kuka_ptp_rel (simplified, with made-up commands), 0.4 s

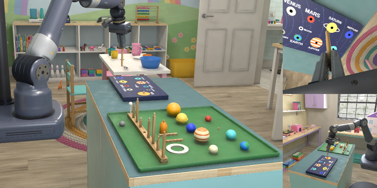R joints -43 40 55 -1 71 3, 500 410 226, 19 16 -97, -65 76 0, 9. Torso joints 447. Base. Camera 104 -1400 523, 26 92 -29, 97 -26 3

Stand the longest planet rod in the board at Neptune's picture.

PTP_REL {A1 -4.16, A2 11.52, A3 -15.50, A4 0.82, A5 3.74, A6 -3.32}
GRIP(0.0)
